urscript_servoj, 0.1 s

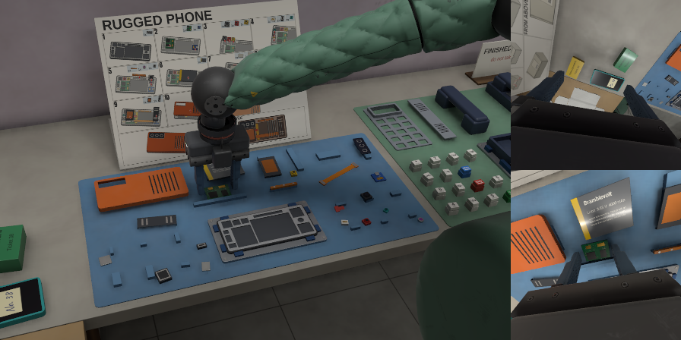R joints 113 29 -123 100 -73 66 -107, 785 -82 783, 0 0 -100, -19 -98 0, 56. L joints 109 59 -94 96 -80 101 -143, 783 424 997, 0 0 -100, 0 -100 0, 110. Torso joints 466. Camera 34 266 1506, 67 -38 -64, -47 -88 4
servoj([1.9743, 0.5009, -2.1497, 1.7527, -1.2733, 1.1534, -1.8626]) # right
rq_move(125) # right
servoj([1.8976, 1.0372, -1.6407, 1.6783, -1.3884, 1.7576, -2.4889]) # left
rq_move(0) # left
set_torso([0.466])

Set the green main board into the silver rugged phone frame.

servoj([1.9665, 0.4995, -2.1515, 1.7521, -1.2802, 1.1473, -1.8596]) # right
